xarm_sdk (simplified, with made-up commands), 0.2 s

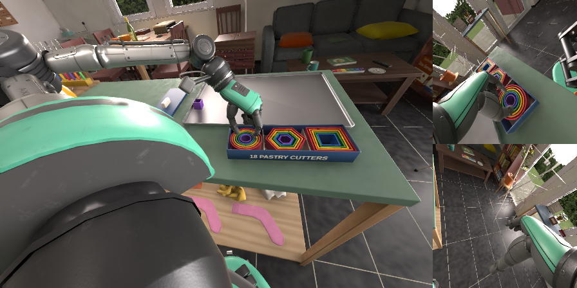R 462 -259 366, -1 0 -100, 100 0 -1, 96, tips 15 -12 123, 21 106 124, 4 106 125, -13 107 122, -28 104 102. L 332 325 61, -1 -1 -100, -51 86 -1, 20, tips 14 -22 124, 15 -72 125, 7 -43 70, -10 -41 61, -22 -40 55. Base. Head 57 40. Camera 118 71 354, 30 64 -70, 83 -54 -14
right.set_servo_cartesian([461.6, -258.9, 365.7, -179.6, 0.2, 90.0])
right.set_gripper_position(850)
right.move_thumb(14.9, -12.0, 123.1)
right.move_index(21.1, 105.7, 124.2)
right.move_middle(3.9, 106.3, 125.3)
right.move_ring(-12.5, 106.7, 121.6)
right.move_little(-28.1, 104.4, 102.2)
left.set_servo_cartesian([332.3, 324.7, 60.8, -179.7, -0.7, -149.6])
left.set_gripper_position(181)
left.move_thumb(14.5, -21.8, 124.4)
left.move_index(15.1, -71.7, 125.2)
left.move_middle(6.6, -42.7, 70.4)
left.move_ring(-10.3, -41.3, 61.2)
left.move_little(-21.9, -40.1, 55.2)
base.move(0.0, 0.0, 0.0)
head.move(57.0, 39.9)

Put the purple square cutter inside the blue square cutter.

right.set_servo_cartesian([461.6, -259.0, 365.7, -179.6, 0.2, 90.0])
left.set_servo_cartesian([332.9, 343.5, 77.5, -179.7, -0.7, -147.1])
left.set_gripper_position(186)
left.move_thumb(14.6, -21.5, 124.5)
left.move_index(15.1, -72.0, 125.2)
left.move_middle(6.6, -43.1, 74.0)
left.move_ring(-10.3, -41.3, 63.2)
left.move_little(-20.9, -39.1, 58.2)
base.move(0.0, 0.1, 0.0)
head.move(56.9, 39.8)
